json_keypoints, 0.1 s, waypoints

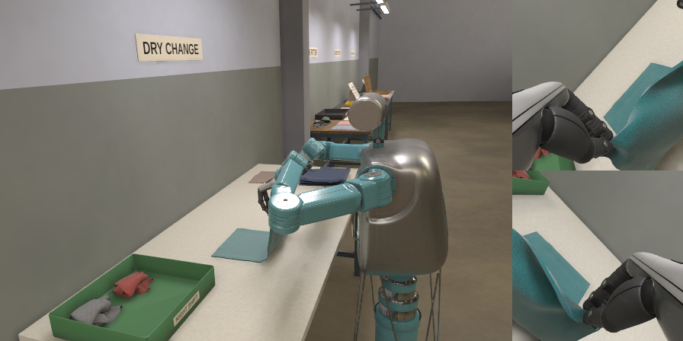R 466 -70 1007, 7 1 -100, 99 9 7, 0, tips 13 38 125, 21 49 125, 6 52 126. L 462 144 1013, 6 -1 -100, -99 14 -6, 0, tips 14 -37 125, 22 -48 125, 7 -47 125. Base. Camera -5 1443 1539, 35 -90 -26, -93 -35 -5
{"right": {"points": [457.8, -70.3, 1126.4, 456.3, -70.4, 1006.0, 476.2, -68.6, 1007.4], "thumb": [13.4, 37.8, 125.1], "index": [21.3, 49.2, 125.3], "middle": [5.7, 52.2, 126.1]}, "left": {"points": [455.2, 145.7, 1133.1, 452.0, 145.6, 1012.7, 471.8, 142.8, 1013.9], "thumb": [14.1, -36.6, 125.1], "index": [22.2, -47.7, 124.9], "middle": [6.6, -47.4, 125.1]}, "base": [0.0, 0.0, 0.000]}

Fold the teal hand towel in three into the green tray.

{"right": {"points": [440.4, -70.0, 1106.5, 432.4, -70.5, 986.4, 452.3, -68.7, 986.7], "thumb": [18.7, 70.6, 109.8], "index": [18.4, 29.2, 114.9], "middle": [5.1, 40.7, 120.0]}, "left": {"points": [432.8, 145.6, 1113.4, 428.3, 145.7, 993.1, 448.1, 142.9, 994.0], "thumb": [18.8, -68.8, 110.5], "index": [18.3, -29.0, 115.4], "middle": [4.9, -38.2, 119.8]}, "base": [0.0, -0.3, 0.000]}
